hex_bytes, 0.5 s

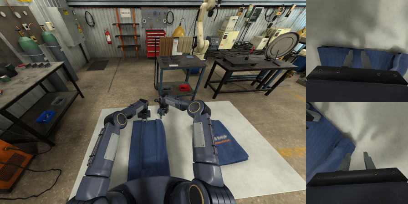R 88 738 598, 0 100 0, 61 0 79, 37. L -79 784 583, 0 100 0, 100 0 6, 22. Base. Camera 1607, 0 68 73, 100 0 0

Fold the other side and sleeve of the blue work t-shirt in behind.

7C282D80F80B8024359F37FE7EC6BC8047FC79BCC9800800800
